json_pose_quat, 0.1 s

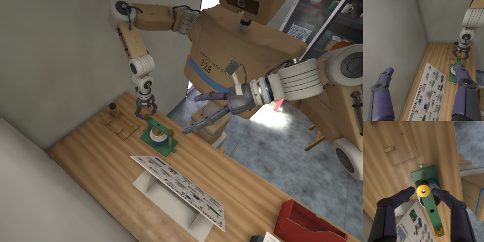R 347 -188 181, 0 0 -100, -98 18 0, 35, tips 0 -26 146, 0 26 146. L 407 130 559, 54 -61 -58, -83 -49 -26, 126, tips 0 75 146, 0 -74 147. Base. Camera 648 287 902, -46 -37 -81, -71 69 9
{"right": {"position": [0.347, -0.188, 0.181], "rotation": [0.001, -0.639, 0.769, 0.001], "gripper": 0.035, "thumb": [0.000, -0.026, 0.146], "index": [0.000, 0.026, 0.146]}, "left": {"position": [0.407, 0.130, 0.559], "rotation": [0.119, 0.740, -0.492, 0.442], "gripper": 0.126, "thumb": [0.000, 0.075, 0.146], "index": [0.000, -0.074, 0.147]}, "base": [0.000, 0.000, 0.000]}

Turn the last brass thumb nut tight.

{"right": {"position": [0.346, -0.187, 0.181], "rotation": [0.001, -0.822, 0.570, 0.002], "index": [0.000, 0.025, 0.146]}, "left": {"position": [0.406, 0.130, 0.559], "rotation": [0.119, 0.740, -0.492, 0.443]}}
